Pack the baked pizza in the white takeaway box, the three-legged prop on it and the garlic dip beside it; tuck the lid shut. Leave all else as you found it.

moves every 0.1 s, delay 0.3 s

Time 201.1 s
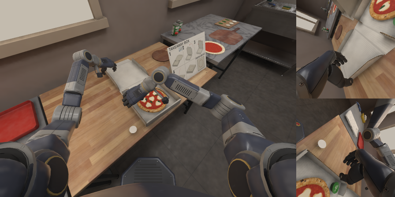C555 R479626330475591534419500441036t515522624i521572626m504572625r487573621l472575609e579595301 L429629400475591534420500441058t515490624i521417625m504416626r488416622l472414609e416602296 E500554

hold
hold
hold
hold
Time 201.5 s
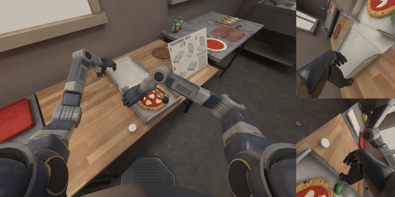C555 R479625330475591534419500441036t515522624i521572626m504572625r487573621l472575609e579595301 L429627400475591534420500441058t515490624i521417625m504416626r488416622l472414609e416602296 E500554

Le496497500
L501499498e488492499
Le483487499
Le482485499
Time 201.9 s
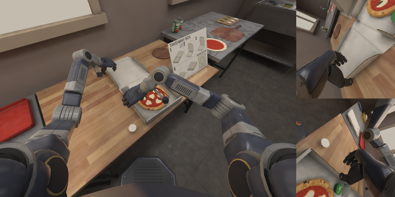C555 R479625330475591534419500441036t515522624i521572626m504572625r487573621l472575609e579595301 L429628401475591534420500441058t515490624i521417625m504416626r488416622l472414609e415602296 E500554

Le483484500
Le485483500
Le486481500
Le487480501
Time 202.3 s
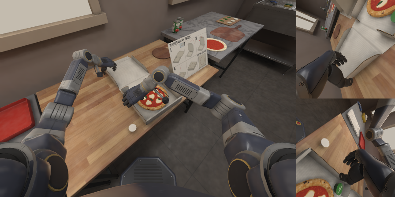C555 R479625330475591534419500441036t515522624i521572626m504572625r487573621l472575609e579595301 L429627400475591534420500441058t515490624i521417625m504416626r488416622l472414609e407596296 E500554

R501500499 Le488479501
Le490479502
Le491478502
Le493479503
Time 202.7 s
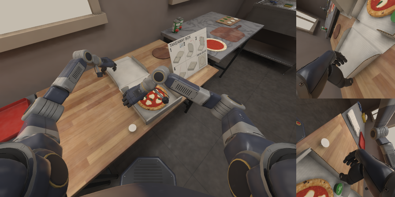C555 R479625330475591534420500441036t515522624i521572626m504572625r487573621l472575609e579595301 L429628400475591534420500441058t515490624i521417625m504416626r488416622l472414609e401587295 E500554

hold
hold
R500500499 L501500499t500498500i500501500m500501500r500501500
R500504501 L500503501t500494500i500505500m500510500r500509500l500509500
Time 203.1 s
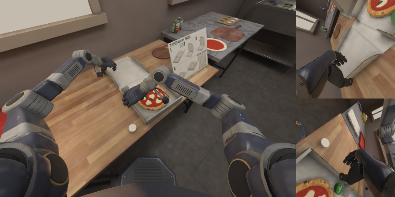C555 R479625330475591534419500441036t515522624i521572626m504572625r487573621l472575609e579595301 L429627400475591534420500441058t515490624i521417625m504416626r488416622l472414609e397579296 E500554

R499510504 L499508503m500511500r500510500l500511500
R497518507 L497516506t500495500i500505500m500506499r500505500l500504500
R495524510 L496522509t500496500i500505500m500503499r500503500l500503500
R495526511 L495524510t500496500i500505500m500501500
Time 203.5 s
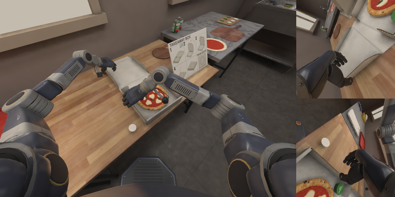C555 R478627331475591534420500441036t515522624i521572626m504572625r487573621l472575609e578596301 L429629401475591534420500441047t515485624i521421625m504424626r488424622l472422609e398580296 E500554

R495525509e491506499 L495524509t500496500e517507510
R496519507 L496520507m500501500
R497514504 L497515504
R498509502 L498510502t500497500i500502500m500501500
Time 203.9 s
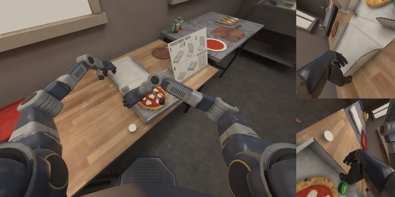C555 R476638336475591534420500441036t515522624i521572626m504572625r487573621l472575609e575600300 L427640406475591534419500441038t515480624i521427625m504427625r488427622l472425609e405585299 E500554

R499504501 L499505501t500499500i500501500m499500500
R500501500 Lt500501500
L501500499t500501500i500499500
hold
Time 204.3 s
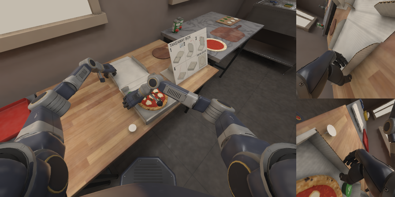C555 R475643337475591534419500441036t515522624i521572626m504572625r487573621l472575609e573601300 L425645408475591534419500441035t515478624i521428625m504428625r488427622l472425609e408587301 E500554

Lm501500500
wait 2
L501498498
L502497498
hold
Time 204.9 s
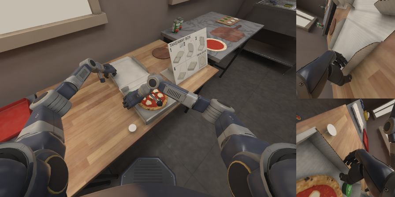C555 R475643338475591534419500441036t515522624i521572626m504572625r487573621l472575609e573601300 L425646408475591534419500441036t515479624i521427625m504428625r488427622l472425609e409587301 E500554

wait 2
Rt500504500i500495500m500495500r500495500l500495500 Lt500495500i500504500m500505500r500505500l500504500
hold
Ri500494500m500495500r500495500l500495500 Lt500495500i500504500m500505500r500505500l500505500
Rt499503500i500494500m500495500r500495500l500495500 Lt500496500i500504500m500505500r500505500l500505500
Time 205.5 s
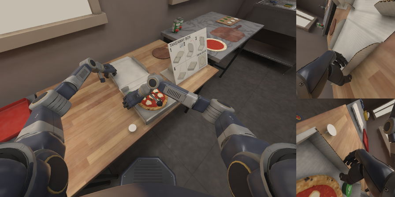C555 R475643338475591534419500441035t515522624i521572626m504572625r487573621l472575609e573601300 L425645408475591534419500441036t515479624i521427625m504428625r488427622l472425609e408587301 E500554

Rt499503500i500494500m500495500r500495500l500495500 Lt500496500i500504500m500505500r500505500l500505500
Rt500503500i500494500m500495500r500495500l500495500 Lt500496500i500504500m500505500r500505500l500506500
Rt500503500i500494500m500495500r500495500l500495500 Lt500496500i500504500m500505500r500505500l500506500
Rt500503500i500494500m500495500r500495500l500495500 Lt500496500i500504500m500505500r500505500l500506500
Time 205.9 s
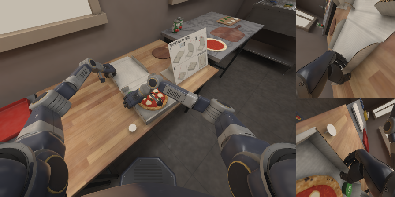C555 R475643338475591534419500441023t515526624i521564626m504565625r487566621l472567609e573601300 L425645408475591534419500441023t515472624i521433625m504435625r488434622l472432609e408587301 E500554

Rt500504501i500494500m500495500r500495500l500495500 Lt500496500i500504500m500505500r500505500l501506500
Rt500504501i500494500m500495500r500495500l500495500 Lt500496500i500504500m500505500r500505500l501506500
Rt500505500i500494499m500495500r500495500l500495500 Lt500496500i500505500m500505500r500505500l500506500
Rt500507500i500499499m500495500r500495500l501495500 Lt500495500i500505500m500505500r500506500l500505500
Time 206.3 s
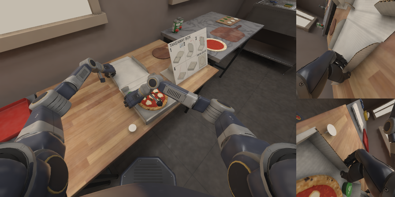C555 R475643338475591534419500441013t515530624i521557626m504559625r487559621l472561609e573601300 L425645408475591534419500441012t515467624i521438625m504442625r488441622l472440610e408587301 E500554

Rt500507500i500500499m500496500r500496500 Lt500495500i500505500m500504500
Rt500506500m500499500 Lt499500500i500505500m499500500
Rt500506498i500496499m500498499l500495500 Lt500498499i500503500m500501499l500502500
Rt502516493i499491497m501494497r501497499 Lt501487496i499504498m500504498r500503499l500503500
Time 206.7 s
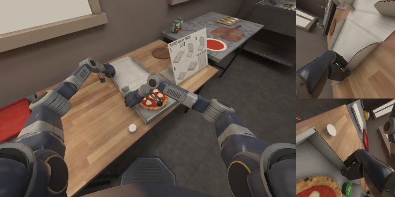C555 R475643337475591534420500441002t515536625i521553626m504553626r487553622l472554609e573601300 L426645408475591534419500441002t515463625i521444625m504447626r488447622l472447610e408587301 E500554

Rt503526488i499486494m501491495r501495498 Lt502476491i499509496m501507497r500503498
Rt503528487i499485494m501491495r501495498 Lt503470487i499512494m501508496r501505498
Rm500491495r501495498 Lt503472487
Li499513494m500509496
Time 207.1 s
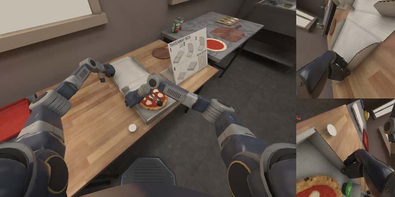C555 R475643338475591534420500441000t515539624i521552625m504552626r487553622l472550609e573601300 L425645408475591534419500441000t515462625i521448625m504448625r487448622l472449610e408587301 E500554

Rm500492496
hold
hold
hold
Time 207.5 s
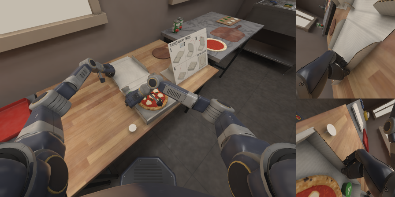C555 R475643338475591534419500441000t516538625i526550625m503551625r488551622l473549609e573601300 L426645408475591534419500441000t515460624i520448625m504448626r488448622l472450610e408587301 E500554

hold
Rt503529486i494486493
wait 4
L502493498502500501500
L503485496504500502500
L506474492506500504500
Ri495485492 L509466488508500506500e475486487
L512462484509499507500
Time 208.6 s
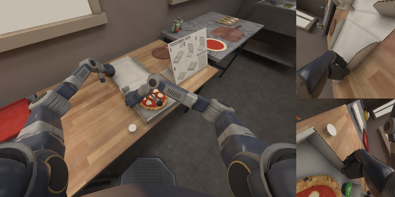C555 R475643337475591534420500441000t516538624i525550625m503551625r488551622l473549609e573601300 L426644408474590536419500441000t515460624i520448625m504448626r488449622l472450610e406586299 E500554

L514462481510499507500t503472487i500512495m501509495
Rt505528487i500487495r501495498 L517464478510500507500
L519466476510500507500
L521469473509499507500i498510495m500508496l500501499
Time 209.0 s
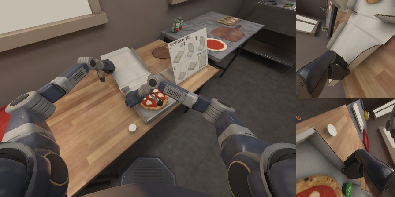C555 R475643337475591534420500440000t515539624i519550625m503551625r487551622l473549609e573601300 L429629403466581547419500441000t515461624i520448625m504449625r488449622l472450610e394579292 E500554

L523472471509499506500
L525476469509500506500
L526480467510500507500
L527484466510499507500
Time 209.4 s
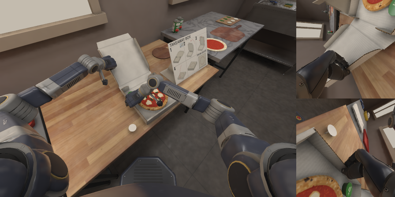C555 R475643337475591534420500440000t515539624i517551625m503551625r488551622l473549609e573601300 L436615393457568559419499441000t515461625i522449625m505449625r488450622l473451609e388577287 E500554

L527488465509499507500
L528493464510499507500
L528498463511499507500t504470486i499509496m500507497
Rt503528487i502487494m502492496 L527503465511500508500
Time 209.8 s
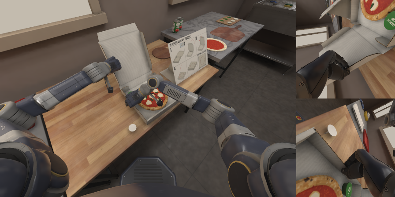C555 R475643337475591534420500440000t515539624i517551625m503551625r488551622l473549609e573601300 L446606380450552569419500441000t515462625i521449624m504449624r488450622l473450609e388584283 E500554

L524506468511500509500e513521501
L521509472512499509500e514519502
L518511476512499508500
L514510481510499506500
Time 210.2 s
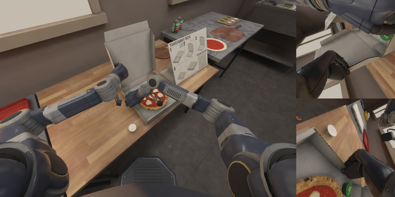C555 R475643337475591534420500440000t515539624i518551625m504551625r488551622l473549609e573601300 L456604366445532577419500442000t514462625i521449624m504449625r488449622l473450609e392593283 E500554

L510508487506499504500
L504504494
Rm500493497 L499500501497500498500
L493496508493500494500t506470485i499508496m501507497l499501500
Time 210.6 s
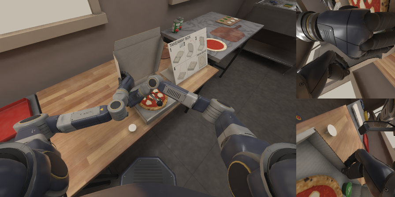C555 R475643337475591534420500440000t515539624i519551625m505551625r488552622l473549609e572601300 L463607357441511580419500441000t514462625i521449624m504449625r488449622l473450609e397600283 E500554

L489494514489500491500
L486494517487500490500
L486494518487500490500
L489496514490500492500
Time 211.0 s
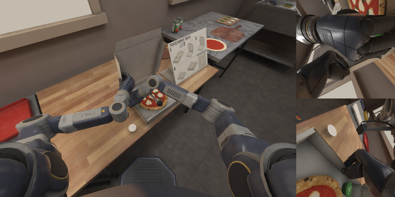C555 R475643338475591534420500440000t515539624i519551625m504552626r488552622l473549609e572601300 L461606359442517580419500441000t514462625i521449624m504449625r488449622l473449609e395597283 E500554

L494497508494500494500
L497499503
hold
L501500499499499499500
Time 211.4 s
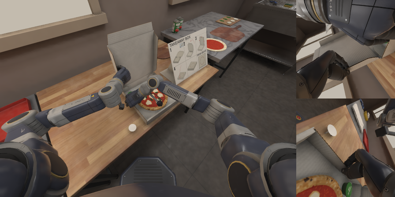C555 R475643337475591534420500440000t515539624i519551625m504552626r488552622l473549609e573601300 L457604366445535576419499441000t515461624i520449624m504449625r488449622l473450609e392592283 E500554

hold
hold
Lt506470486i500508497l498502499
hold
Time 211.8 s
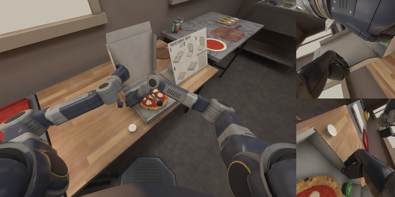C555 R475643337475591534420500440000t515539624i519551625m504552626r488552622l473549609e573601300 L456604366445537575419499441000t515461624i520449624m504449625r488449622l473449609e392592284 E500554

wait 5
Rt502527488i501486494m500492496
hold
Li499507497l500502500
Ri497489495
hold
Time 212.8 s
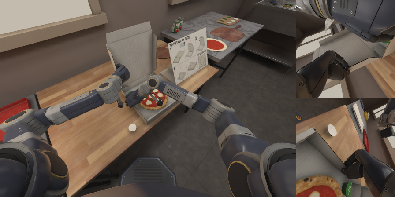C555 R475643338475591534420500440000t515539624i522551625m504551626r488552622l473549609e572601300 L456604366445537575419499441000t515462625i521449624m504449625r488449622l472450609e392592284 E500554

hold
Ri499487494
hold
hold
hold
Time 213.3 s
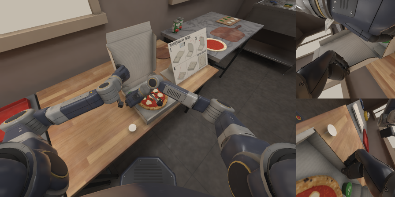C555 R475643338475591534420500440000t515538624i521551625m504552625r488552622l473549609e572601300 L456604366445537575419499441000t515462625i521449624m504449625r487449621l472450610e392592284 E500554

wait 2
Rt502523490i500489495m501494496 Lt507469485r500504498
Rt500510497i500495498m501497499r500498499
Rt500499500i500501500m500501500r500501500
Rt500498500i499502500m500502500r500502500l500502500
Rt500497500i500503500m499503500r500503500l500504500
Rt500497500i499504500m500504500r500504500l500505500
Rt500491500i500511500m500511500r500510500l500517501
Rt500488500i500514500m501511499r500515500l500515500
Rt500491500i501512500m500512500
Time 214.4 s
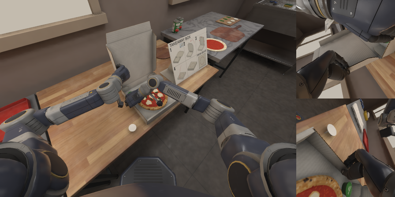C555 R475643338475591534419500441005t515535625i520555625m503555626r488555622l473553609e573601300 L456604366445537575419499441000t515462625i521449624m504449625r487449621l472450610e392592284 E500554

Rm500507500l500507499
Rl500506500
hold
hold
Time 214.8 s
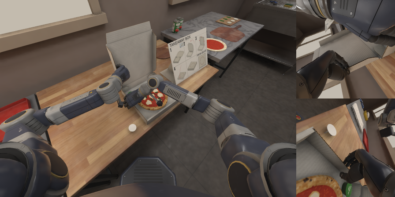C555 R475643338475591534419500441030t515524625i521569625m504569625r488570622l473568609e573601300 L456604366445537575419499441000t515462625i521449624m504449625r487449621l472450610e392592284 E500554

hold
R502496498t500494500i500506500m500506500r500506500l500506500
R503492497t500491500i500509500m500509500r500510500l500509500
R506486495i500508500
R511480495499501501500
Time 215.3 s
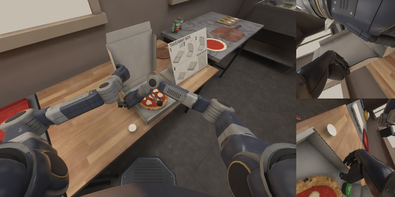C555 R475642337475591534419500441034t515522625i521571625m504572625r487572622l472574610e573601300 L456604366445537575419499441000t515462625i521449624m504449625r487449621l472450610e392592284 E500554

R518476500498504503500e516495497
R524475506496507505500e520496494
R529473512493511507500
R531470516491515509500 Li499506497m501506497
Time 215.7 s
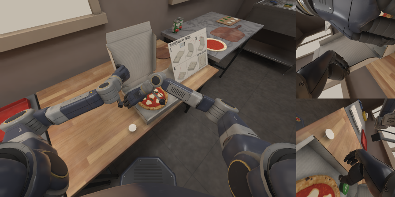C555 R480634337474591534418498443049t515515625i521579625m503579625r487580622l472581609e578600299 L456604366445537575419499441000t515462625i521449624m504449625r487449621l472450610e392592284 E500554

R530466518489518511500
R527462518488521514500
R524459517486523515500e516502486
R522458517486524516500e515500488
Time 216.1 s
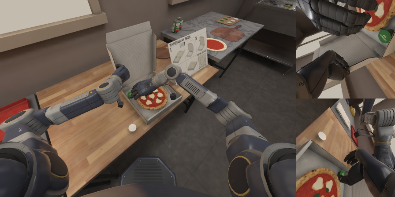C555 R492621343468591528409480463049t515515625i521579625m504579625r487580622l472581609e587600294 L456604366445537575419499441000t515461625i521449624m504449625r487449621l472450610e392592284 E500554

R522457517486525516500e514500489
R521457517486524516500e512499491
R514457519488522514500
R505458521491520511500
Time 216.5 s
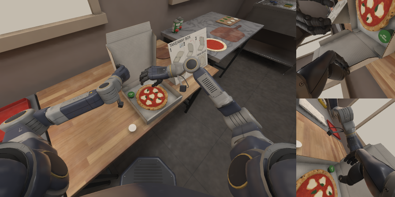C555 R502603351456587523411454504049t515515625i521579625m504579625r487580622l472581609e593601288 L456604366445537575419499441000t515461624i521449624m505449625r487449621l472450610e392592284 E500554

R493458524495518506500
R483459527498515503500e495466526
R478459528500513501500
R476459529500513500500 Lt508469485i500505498l500503499
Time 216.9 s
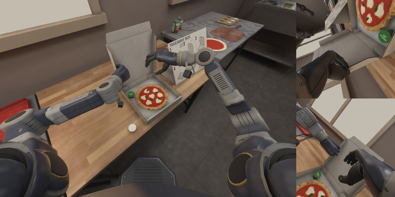C555 R504584361449582526426443536049t515515625i521579625m504579625r487580622l472581609e595595290 L456604366445537575419499441000t515461625i521449624m505449625r487449621l472450610e392592284 E500554

R475458529501513500500
R475458529501513501500
R475459529501513501500e471458523
R475459529501512500500e469457519
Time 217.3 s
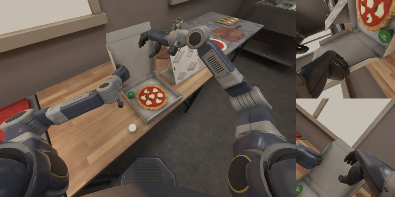C555 R495567374455582535435443550049t515515625i521579625m504579625r487580622l472581609e589578303 L456604366445537575419499441000t515461625i521448624m505449625r487449621l472450610e392592284 E500554

R476460528501512500500
R478464526501512500500
R484473519501509499500
R490483512501506499500
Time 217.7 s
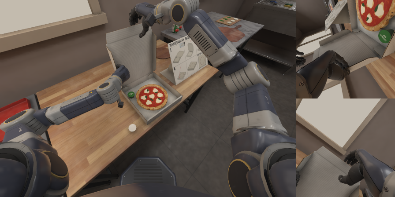C555 R484549387461582542446442561049t515515625i521579625m504579625r487580622l472581609e576560312 L456604366445537575419499441000t515461625i521448624m505449625r487449621l472450610e392592284 E500554

R496492505
hold
hold
R501500499
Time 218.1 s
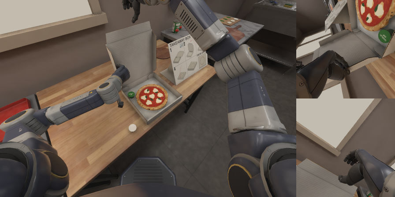C555 R479540394465582546451442565049t515515625i521579625m504579625r487580622l472581609e566552314 L456604366445537575419499441000t515461625i521448624m505449625r487449621l472450610e392592284 E500554

hold
R500504499
R500509499
R501518500
R501525500
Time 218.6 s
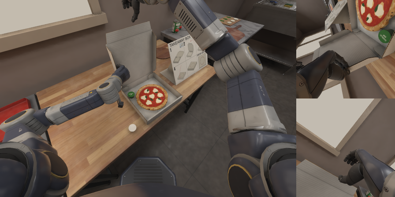C555 R479541394465581547451442565049t515515625i521579625m504579625r487580622l472581609e566553314 L456604366445537575419499441000t515461625i521448624m505449625r487449621l472450610e392592284 E500554

R500528500e507514499
R500527499e506514499
R500522499e503514499 L500500498
R501518499e503511499
